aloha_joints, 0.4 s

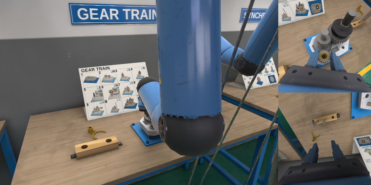R joints 5 18 99 -6 -109 -4, 551 -279 244, 13 -11 -99, 6 99 -10, 44. L joints -14 -23 112 18 -52 152, 401 81 127, 53 -38 -76, -59 -81 -1, 38. Torso joints 845. Base. Camera -225 417 493, 86 -37 -35, -40 -92 -1
[-0.247, -0.401, 1.950, 0.306, -0.901, 2.650, 0.41, 0.089, 0.306, 1.731, -0.102, -1.899, -0.069, 0.47, 0.845, 0.000, 0.000, 0.000]

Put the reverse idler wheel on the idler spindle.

[-0.247, -0.402, 1.951, 0.306, -0.901, 2.650, 0.00, 0.261, 0.569, 1.327, -0.026, -1.857, 0.427, 0.47, 0.845, 0.000, 0.000, 0.000]
